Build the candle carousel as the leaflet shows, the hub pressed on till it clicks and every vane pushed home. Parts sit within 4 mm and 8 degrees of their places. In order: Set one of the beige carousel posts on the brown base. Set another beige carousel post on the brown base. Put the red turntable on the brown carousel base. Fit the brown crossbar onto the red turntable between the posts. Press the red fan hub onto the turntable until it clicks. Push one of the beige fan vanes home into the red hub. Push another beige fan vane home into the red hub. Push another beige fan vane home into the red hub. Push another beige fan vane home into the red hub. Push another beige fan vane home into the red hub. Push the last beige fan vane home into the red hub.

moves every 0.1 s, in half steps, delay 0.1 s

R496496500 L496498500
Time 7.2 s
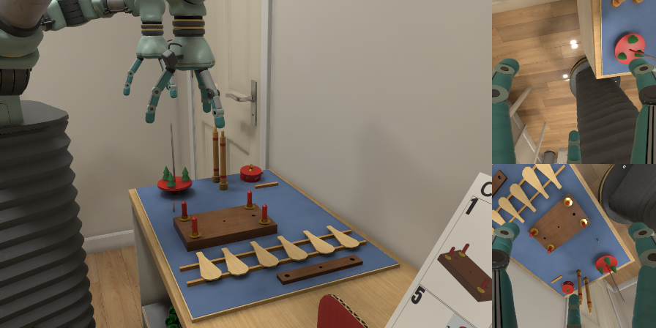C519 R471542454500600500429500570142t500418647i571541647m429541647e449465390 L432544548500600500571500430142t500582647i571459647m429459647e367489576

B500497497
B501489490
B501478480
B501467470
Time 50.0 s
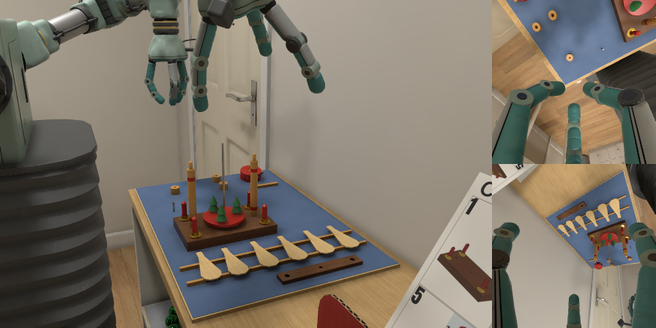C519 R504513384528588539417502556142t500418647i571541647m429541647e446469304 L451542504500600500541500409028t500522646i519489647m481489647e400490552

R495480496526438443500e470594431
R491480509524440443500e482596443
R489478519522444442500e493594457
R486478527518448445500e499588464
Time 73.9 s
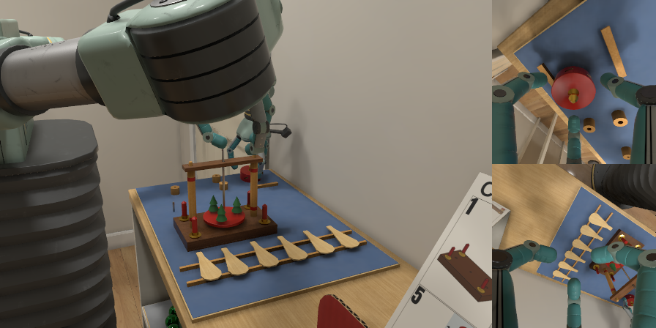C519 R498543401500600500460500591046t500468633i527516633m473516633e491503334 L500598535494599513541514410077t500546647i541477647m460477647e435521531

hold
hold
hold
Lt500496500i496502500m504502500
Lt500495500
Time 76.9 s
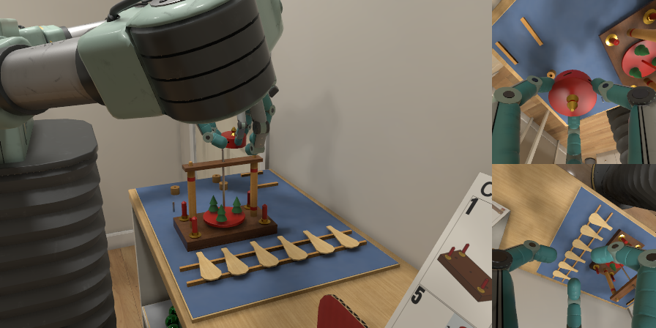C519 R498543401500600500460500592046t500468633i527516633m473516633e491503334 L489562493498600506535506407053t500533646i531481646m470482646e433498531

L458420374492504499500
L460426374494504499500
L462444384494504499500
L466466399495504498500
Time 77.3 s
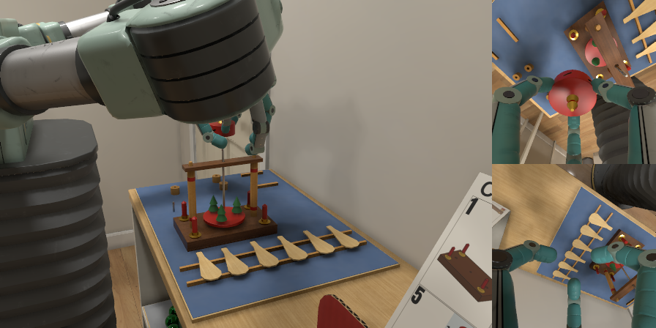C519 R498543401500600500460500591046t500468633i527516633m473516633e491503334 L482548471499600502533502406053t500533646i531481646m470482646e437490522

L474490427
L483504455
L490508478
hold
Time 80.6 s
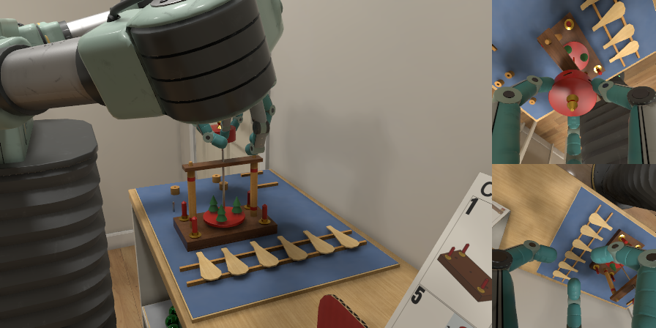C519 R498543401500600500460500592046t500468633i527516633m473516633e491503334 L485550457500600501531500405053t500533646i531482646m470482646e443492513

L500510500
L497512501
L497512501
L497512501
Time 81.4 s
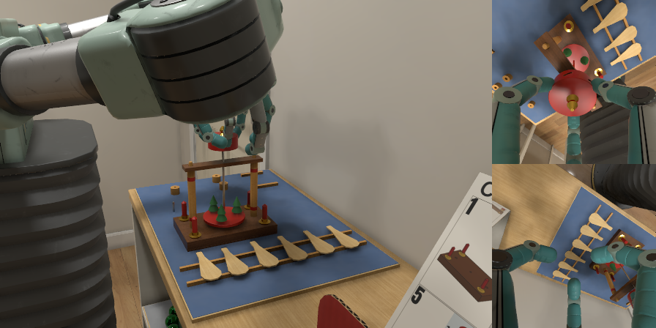C519 R498543401500600500460500591046t500468633i527516633m473516633e491503334 L486554457500600501531500405053t500533646i531482646m470482646e444494513

hold
L496504500
L496500500
hold
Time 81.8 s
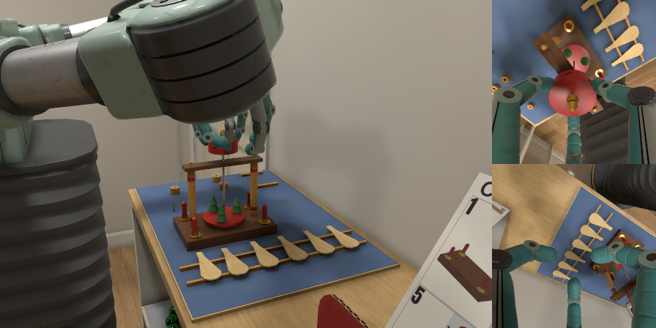C519 R498543401500600500460500591046t500468633i527516633m473516633e491503334 L486555457500600500531500405053t500533646i531482646m470482646e444495514

hold
L497504501
L497508501
L497514501
L497520501e508524497
L497524503502500501500
L497530503
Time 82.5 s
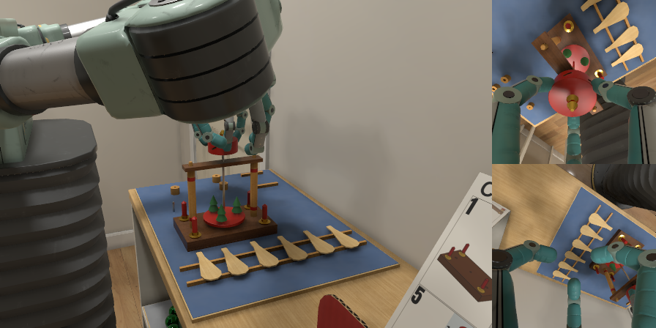C519 R497543401500600500460500592046t500468633i527516633m473516633e491503334 L486555457501600500531500405053t500533646i531482646m470482646e444496514

R499498502 L497532503
L498532504
L498528504
L498522505
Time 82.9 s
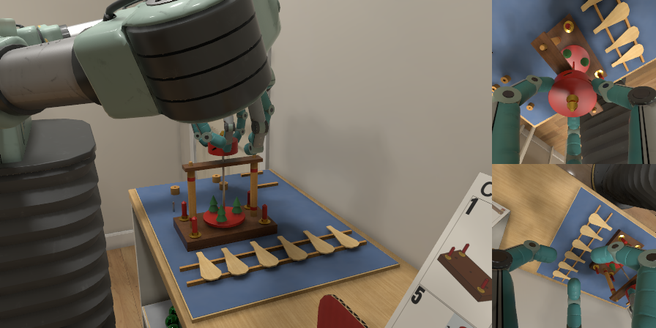C519 R497543401501600500460500591046t500468633i527516633m473516633e491503334 L486556456501600501531500405053t500533645i531482646m470482645e444497513

L496512505
L496504505
L497502503
hold
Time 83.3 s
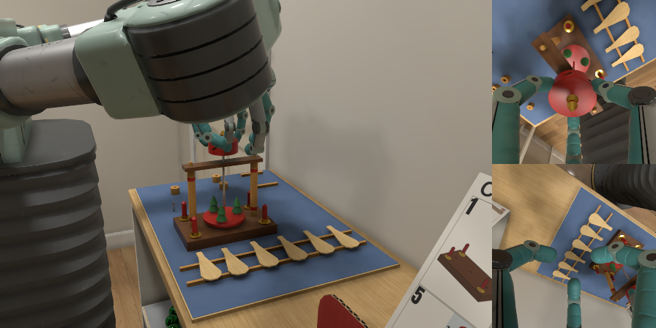C519 R498543401500600500460500592046t500468633i527516633m473516633e491503334 L486556457500600501531501405053t500533645i531482646m470482646e444496513

hold
hold
L497496501500500500500
hold
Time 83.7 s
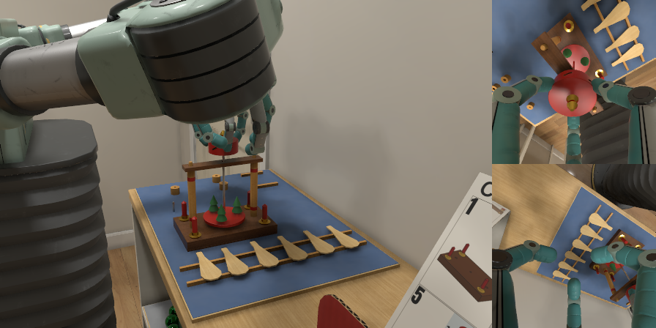C519 R498543401500600500460500592046t500468633i527516633m473516633e491503334 L486556457500600501531501405053t500533645i531482646m470482646e444496513

hold
hold
hold
L496498500t500480493i475515489m524515489
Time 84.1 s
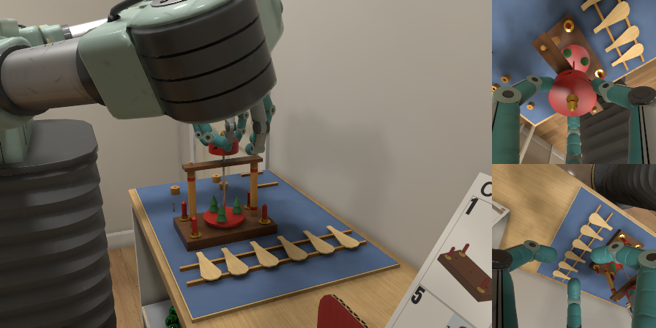C519 R498543401500600500460500592046t500468633i527516633m473516633e491503334 L486556457500600501531501405053t500533645i531482646m470482646e444496513

Lt500494498i492505498m508504498
Lt500501500i501500500m500499500
Lt500502500i501499500m499499500
Lt500503500i502499500m498499500
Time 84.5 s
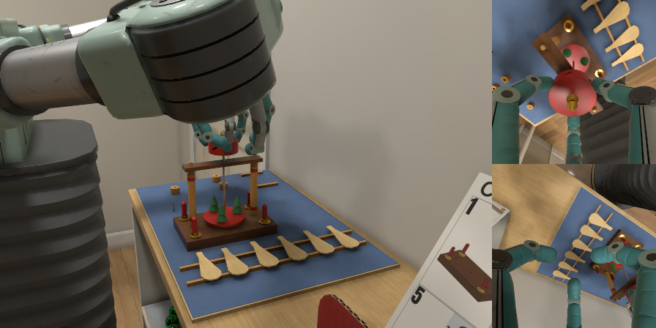C519 R498543401500600500460500592046t500468633i527516633m473516633e491503334 L486556457500600501531501405058t500535646i533481646m468481646e444496513

Lt500504500i503498500m497498500
Lt500508500i505497500m494497500
Li504498500
hold
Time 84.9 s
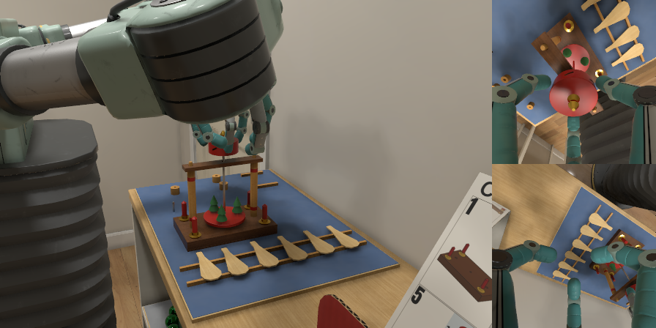C519 R498543401500600500460500592046t500468633i527516633m473516633e491503334 L486556457500600501531501405070t500543646i537478646m464478646e444496513

Lt500501501
L497496503
L497488503
L496480505
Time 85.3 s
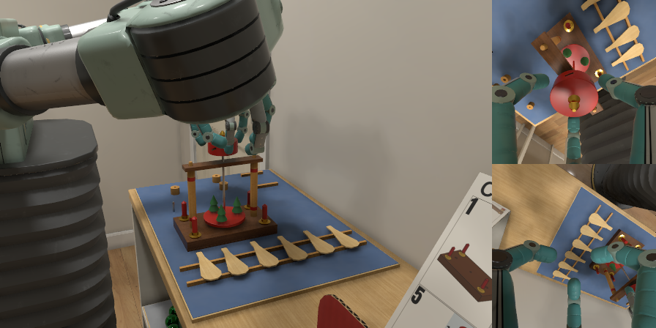C519 R498543401500600500460500592046t500468633i527516633m473516633e491503334 L486555457500600501531501405072t500544647i538478646m462478646e444496513

L498470504
L498468504
L498474504
hold
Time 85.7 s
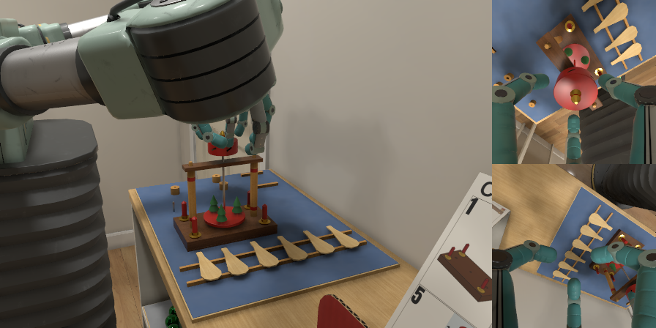C519 R498543401500600500460500591046t500468633i527516633m473516633e491503334 L486551457500600501531501405072t500544647i538478646m462478646e444493513

hold
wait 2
Lt500495500i496502501m504503501
Lt500488500i490506501m510506501
Lt500488500i490506500m510506500
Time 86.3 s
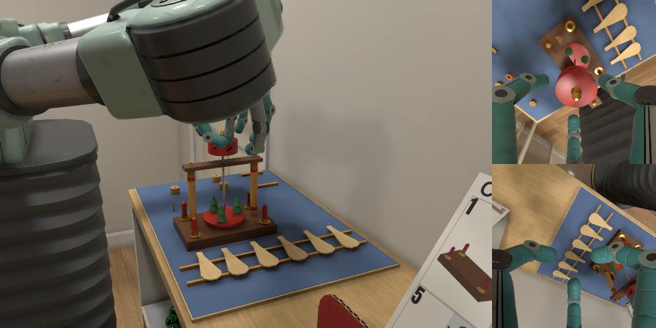C519 R498543401500600500460500592046t500468633i527516633m473516633e491503334 L486551457500600501531501405067t500541647i536479647m464479647e444493513

Lt500487500i489506500m511506500
Lt500487500i489506500m511506500
Lt500487500i489506500m510506500
Lt500494500i490506500m510506500
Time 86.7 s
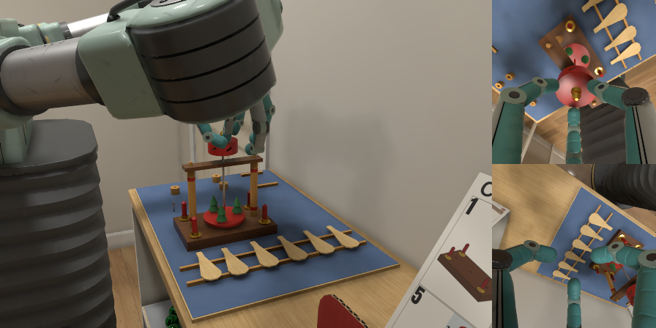C519 R498543401500600500460500591046t500468633i527516633m473516633e491503334 L486551457500600501531501405035t500523647i523487647m477487647e444493513

Lt500496500i495503500m505503500
Lt500497499i498502499m502501499
Lt500493497i493504496m506504496
Lt500499500i499501500m501501500
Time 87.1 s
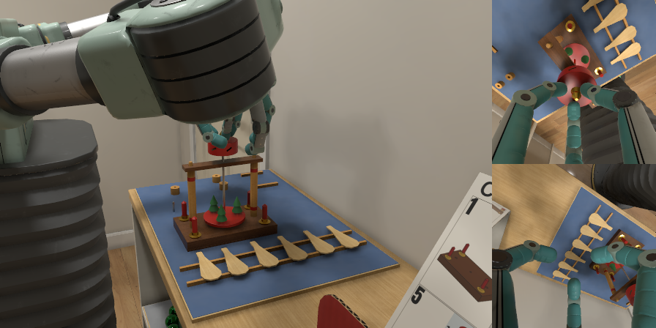C519 R498543401500600500460500592046t500468633i527516633m473516633e491503334 L486551457500600501531501405020t500517646i516491647m484491646e444493513

L496498500497494497500i500500501
L496498500492488494500t500501501i501499501m499499501
L495498502484480491500t500501500i501499500
L494498504479474488500t500501500
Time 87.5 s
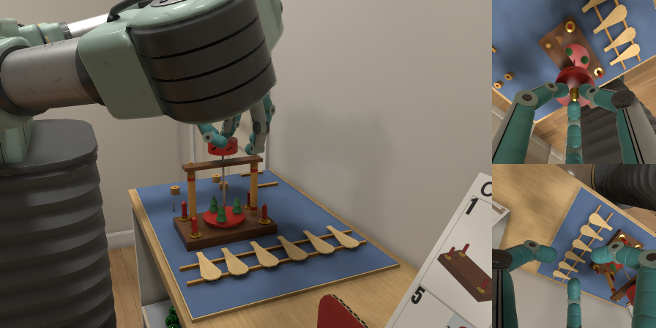C519 R498543401500600500460500592046t500468633i527516633m473516633e491503334 L486551457502600499534498406017t500516646i514492646m485491646e443494515

L492498503475468487500
L492498503475466487500
L492498503473466486500
L493498501475468487500
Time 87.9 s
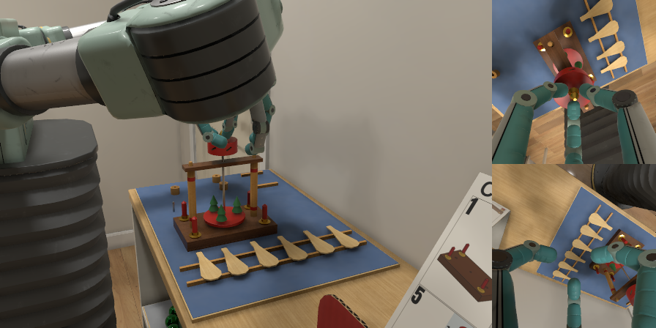C519 R498543401500600500460500591046t500468633i527516633m473516633e491503334 L486551457510599487548484414018t500517646i515491646m486491646e440501523

L495498502479472488500
L495498502484478493500
L495498502489486495500
hold
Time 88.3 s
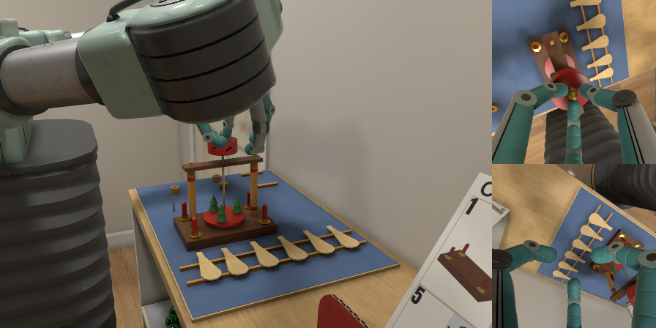C519 R498543401500600500460500591046t500468633i527516633m473516633e491503334 L486551457518596479559472424018t500517646i515491646m486491646e437506528

hold
hold
hold
Lt500495500i496502500m503502500
hold
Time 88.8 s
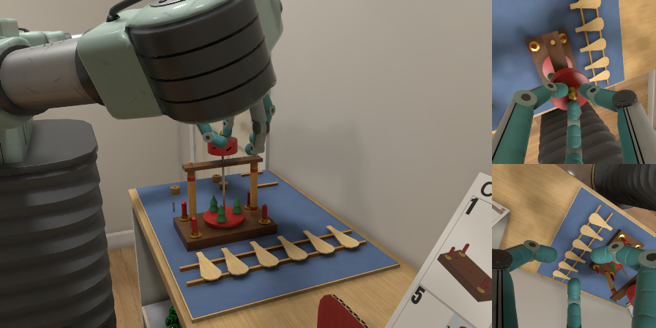C519 R498543401500600500460500592046t500468633i527516633m473516633e491503334 L485551457519596477560471426016t500516646i515492646m486492646e437506529

Lt500495500i496502500
Lt500495500i496502500m503502500
Lt500501500i500501500m503502500
Lt500498499i497502498m502502499
L497498501t500495497i494504496m505503497
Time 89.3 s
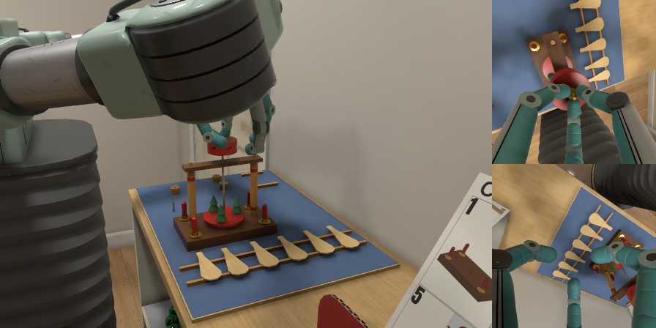C519 R498543401500600500460500592046t500468633i527516633m473516633e491503334 L485551457519596477560471426010t500512647i512493647m489493647e437506529

Li494503497m504502497
hold
Lt500496498
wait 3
Rt500494506i506504506m493504506
Rt500477514i521512514m479512514
Rt500463514i532518514m468519514
Rt500460506i535520507m465520507
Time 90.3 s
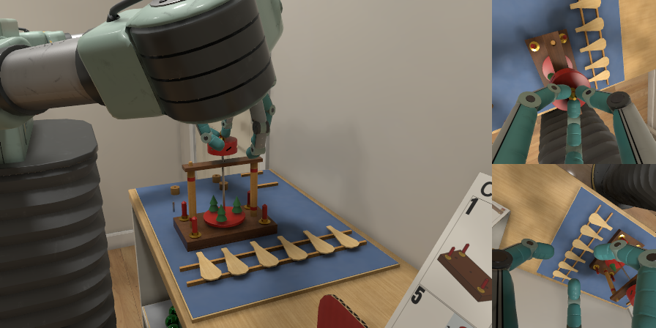C519 R498543401500600500460500591078t500453644i540524644m460524644e491503334 L486551457519596477560471426009t500511646i511493646m489493646e437506529

Ri525514500m476514500
Rt500487498
Rt500495499i504502499
Rm498501500
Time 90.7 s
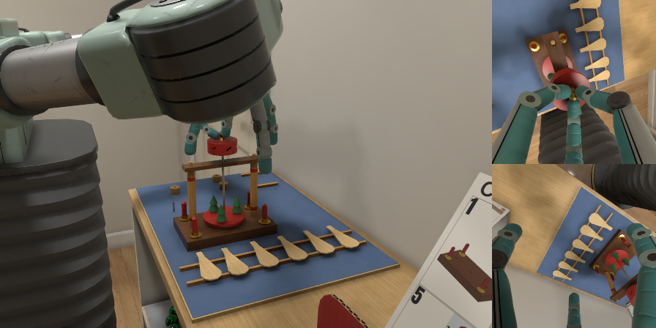C519 R498543401500600500460500591142t500419647i570541647m430541647e491503334 L486551457519596477560471426009t500511646i511493646m489493646e437506529

Rt500506500i496498500m504497500
R495504502t500513500i490494500m511494500
R491514505t500512500i490494500m510494500
R486532507t500509499i491495499m509495499
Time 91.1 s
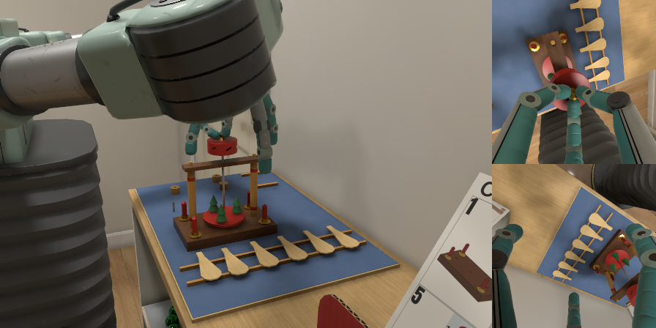C519 R497543401500600500460500592129t500428647i563536647m437536647e491503334 L486551457519596477560471426009t500511646i511493646m489493646e437506529

R482546511t500506500i491495500m509494500
R476558513t500504500i490495500m510494500
R476564515t500505500i490494500m510494500
R474568514t500506500i490494500m510494500
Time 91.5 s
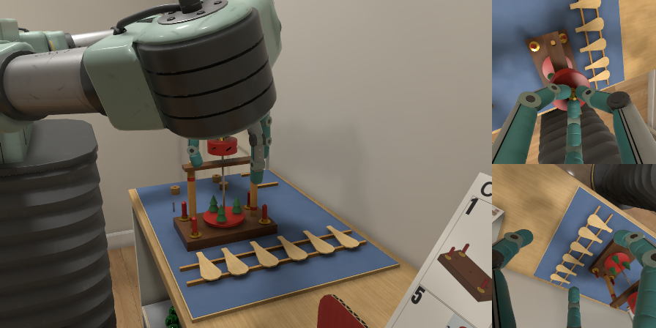C519 R496549403500600500460500592109t500435647i553531647m447530647e492507335 L486551457519596477560471426009t500511646i511493646m489493646e437506529

R476568515t500508500i490494500m510494500
R474568514t500508500i490494500m510494500
R476568515502500501500t500509500i490494500m510494500
R474568514t500509500i490494500m511494500
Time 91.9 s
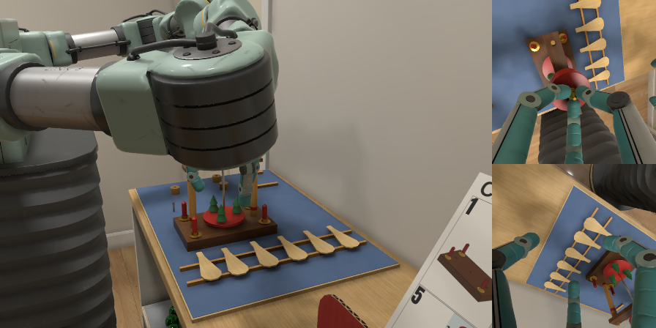C519 R492560405500600500460500592084t500444647i541524647m459523647e493514336 L486551457519596477560471426009t500511646i511493646m489493646e437506529

R474570514t500508500i489494500m511494500
R474570514t500511500i491495500m505497500
R474570514t500512500i495497500m505497500
R476568515t500512500i497498500
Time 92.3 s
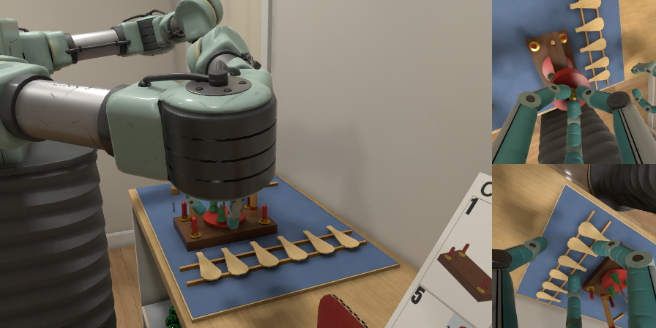C519 R488573407500600501460499592056t500458647i528516647m471517647e493523338 L486551457519596477560471426009t500511646i511493646m489493646e437506529

R476568515t500502499i496498499m503498499
R476568515500500500500t500504499i492496498m508496498
R476568513t500502500i499499500m501499500
R479570512t500506499i497498499m504498499
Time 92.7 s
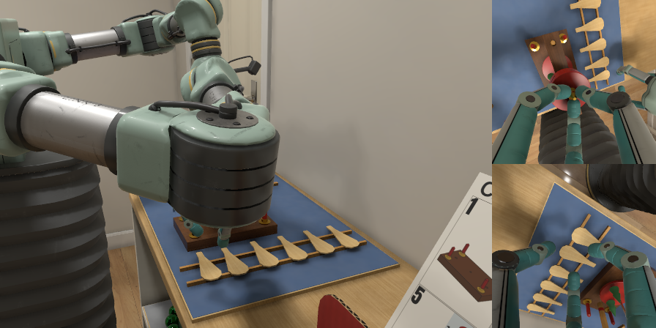C519 R485584410500600501460499591042t500466646i522513646m477513646e493531340 L486551457519596477560471426009t500511646i511493646m489493646e437506529

R482568510t500502501i504502501m497502501
R487558505t500502501
R492544503
Rt500501500
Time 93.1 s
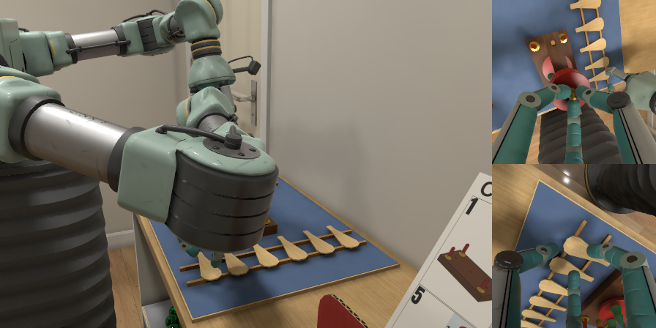C519 R483594411500600500460499592043t500469647i525515647m475515646e492537341 L486551457519596477560471426009t500511646i511493646m489493646e437506529

hold
R497502501
hold
hold
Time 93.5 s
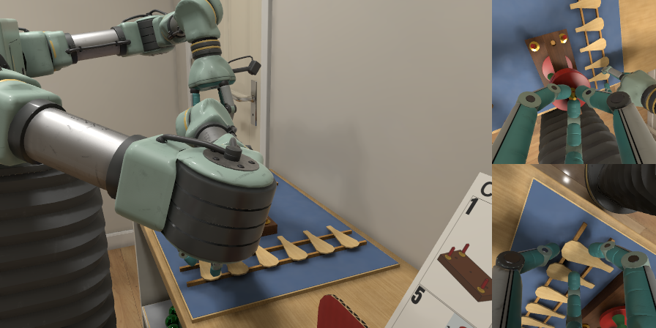C519 R483597411500600501460499592044t500470647i526515647m474515647e492538341 L486551457519596477560471426009t500511646i511493646m489493646e437506529

hold
R497508501
R497520501
R497530501
R497532501
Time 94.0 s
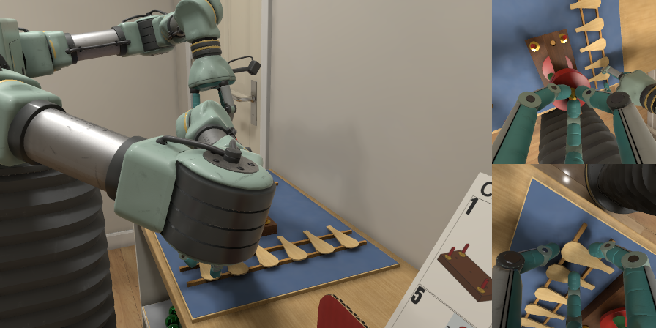C519 R483599411500600501460499592044t500470647i526515647m474515647e492540341 L485551457519596477560471426009t500511646i511493646m489493646e437506529

R497524501
hold
hold
hold
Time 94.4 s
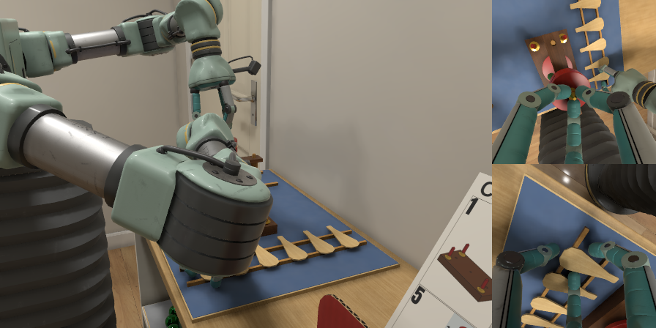C519 R483603411500600501460499592044t500470647i526515647m474515647e491542341 L486551457519596477560471426009t500511646i511493646m489493646e437506529

hold
Rt500505500i496498500m504498500
Rt500506500i495497500m504497500
Rt500506500m504497500
Rt500506500i498499500m502499500
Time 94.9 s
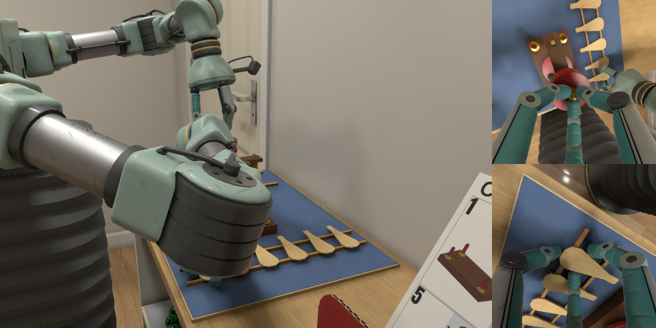C519 R483603411500600501460499592037t500475647i523513647m477513647e491542341 L486551457519596477560471426009t500511646i511493646m489493646e437506529

Rt500503498i496498498m504498498
Rt500505497i491495496m509495496
R497494501t500507496i487492494m513493494
R497484501i488493495m512495495
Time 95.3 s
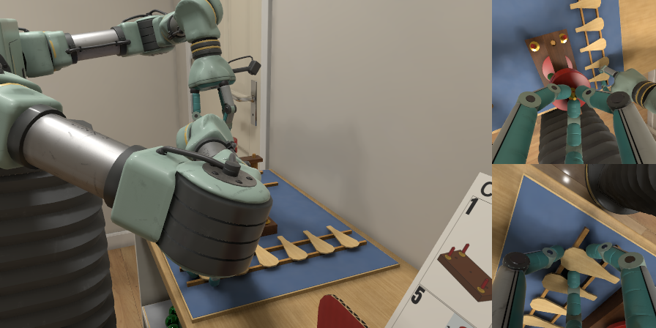C519 R483603411500600501460499592033t500477646i523513646m478512646e491542341 L486551457519596477560471426009t500511646i511493646m489493646e437506529

R499468502
R505440504501498494500i487495495m511497496
R513412510501498487500t500506498
R526388516504494476500
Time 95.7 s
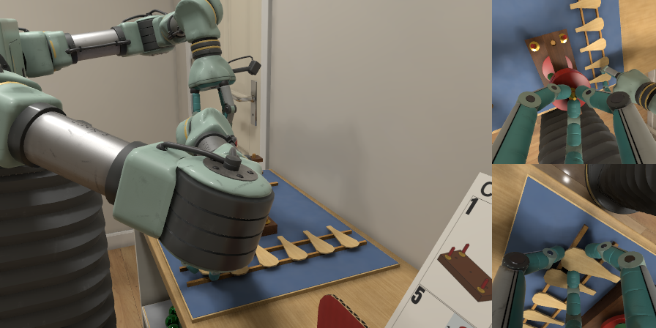C519 R483598411501600501459500591032t500478645i523512646m478511646e493537342 L486551457519596477560471426009t500511646i511493646m489493646e437506529

R535374525507492466500
R544366529508490458500
R549364533508490453500e520398529
R551362534509490451500
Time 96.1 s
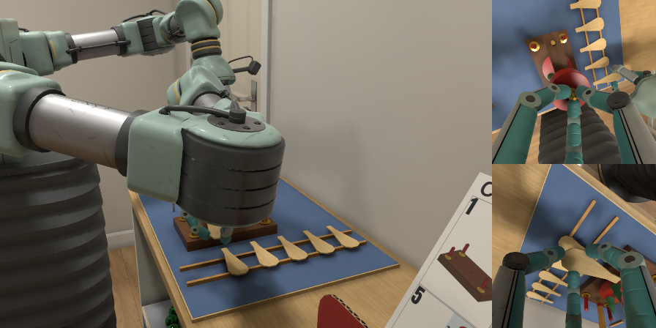C519 R490579415518598505456504590032t500478645i523512646m478512646e496524345 L486551457519596477560471426009t500511646i511493646m489493646e437506529

R552366535509490451500i487495495m512497496
R544380538509492456500
R532402545508492464500
R511436553505494474500
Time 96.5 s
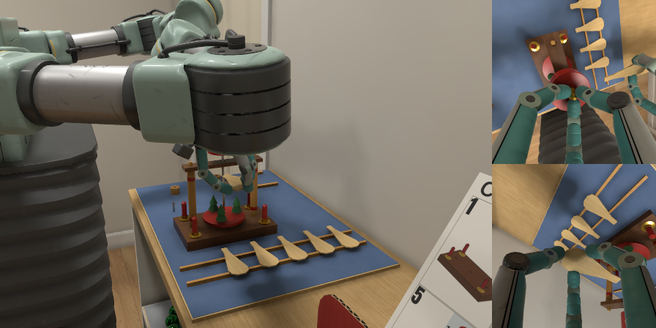C519 R498561420539591510454510588032t500478645i523512646m479512646e497512348 L485551457519596477560471426009t500511646i511493646m489493646e437506529

R496468557504496482500
R487490553 Lt500497499i496504498m505502498
R485500544
R488502527
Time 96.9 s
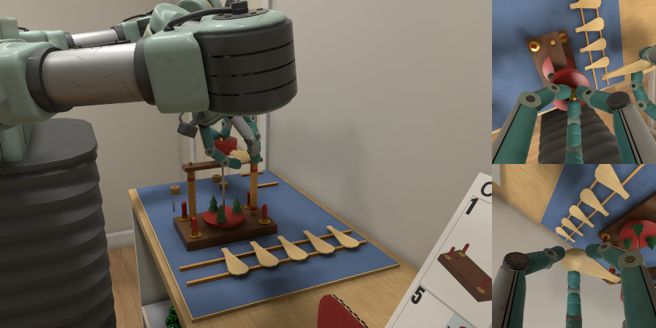C519 R499554429550586513453514587032t500478645i523513646m479512646e499506359 L485551457519596477560471426009t500511646i511494646m489493646e437506529

Rt500504499i486496495m513497496
hold
hold
hold
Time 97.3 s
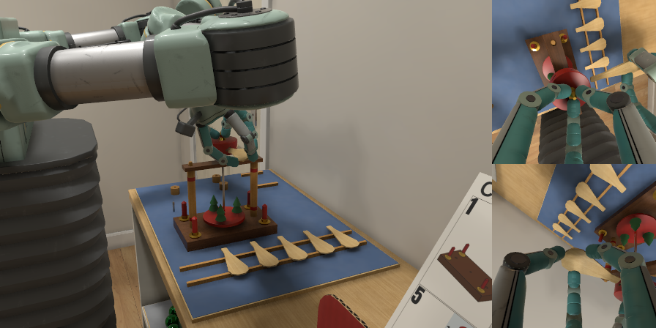C519 R498554431550585513453514587032t500478646i522513646m479512646e499506361 L485551457519596477560471426009t500511647i512494647m489493646e437506529

Rm513497495
R495496502501502503500
R492496503
R490498507m512498495 Li494503497m504503497
R491498509501502503500
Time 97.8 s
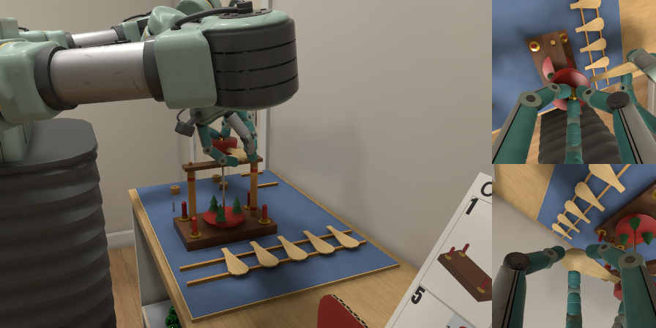C519 R498554431550586513453513588032t500478646i522513646m479512646e499506361 L485551457519596477560471426009t500511647i512494647m489493646e437506529

R491500511
R492500514
R490500513
R492500514
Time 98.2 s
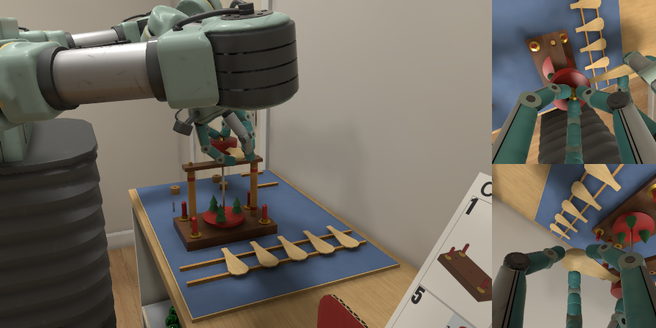C519 R497554433549586513454512588032t500478646i522513646m479513646e500507364 L485551457519596477560471426009t500511647i511494646m489493645e437506529

R490500513t500503499
R490500513
R491498511
R492498512e499488513
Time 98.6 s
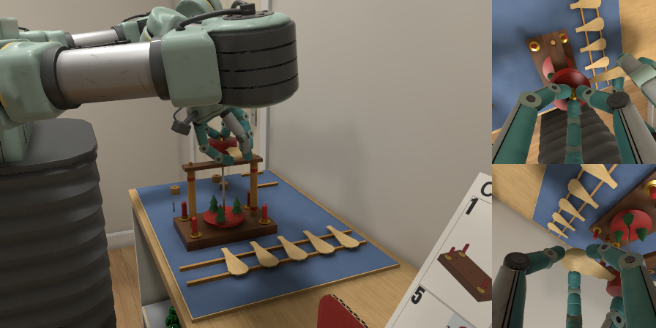C519 R496555435549586513454512588033t500478646i522513646m478513646e500507366 L485551457519596477560471426009t500511647i511494646m489493645e437506529

Re499490508
hold
Rm514497495
hold
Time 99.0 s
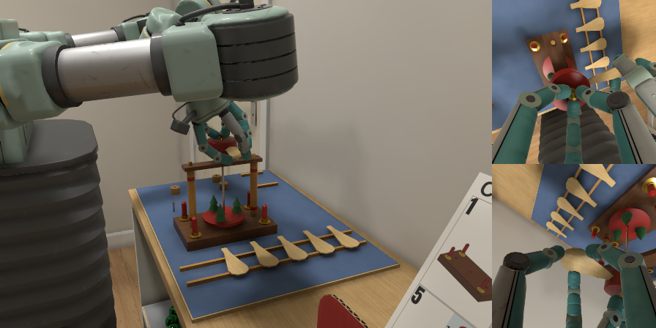C519 R495555436549586513454512588033t500477646i522513646m478513646e500505368 L485551457519596477561471426009t500511646i511493646m489493646e437506529

Ri486497494
Rm513498496
R497498501500498500500
R503498503500490500500
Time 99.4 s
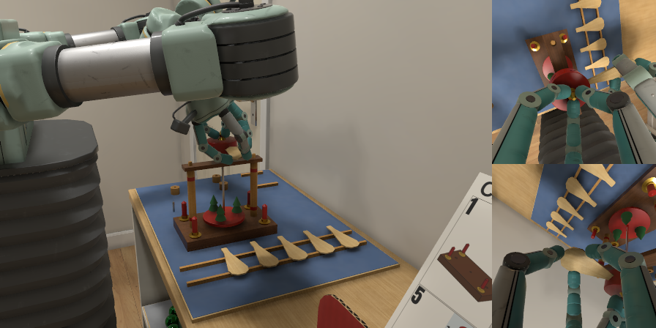C519 R495555436549586513454512588033t500477646i522512646m478513646e500505368 L485551457519596477561471426009t500511646i511493646m489493646e437506529

R510498507500480500500
R518496513500468500500
R526496516500460500500
R530496520500454500500
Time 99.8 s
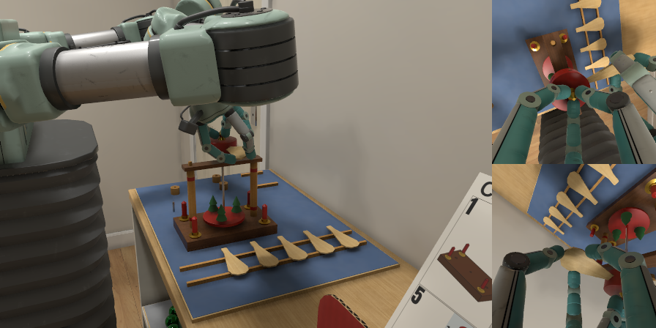C519 R498555438546586519443513581033t500477646i522512646m478513646e500507363 L485551457519596477561471426009t500510646i511492646m489493646e437506529

R531498523500450500500 L498496499
R530498527501448498500
R527498528503448499500
R524496529503448499500
